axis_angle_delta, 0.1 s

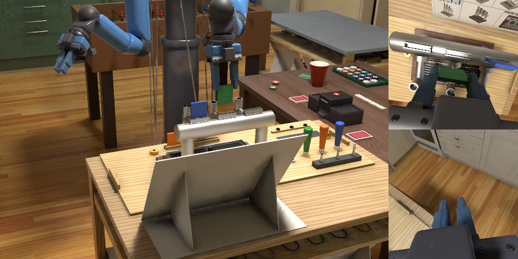R 392 -479 302, 62 -45 -64, -58 -81 0, 16. L 678 21 315, 21 4 -98, 21 -98 0, 49. Base. Camera 2126 -322 838, -90 15 -41, 17 99 1

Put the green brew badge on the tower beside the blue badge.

right position: 0.0 0.0 0.0
left position: 2.2 -0.1 -0.7; gripper: 3.9
base: 0.0 0.0 0.0
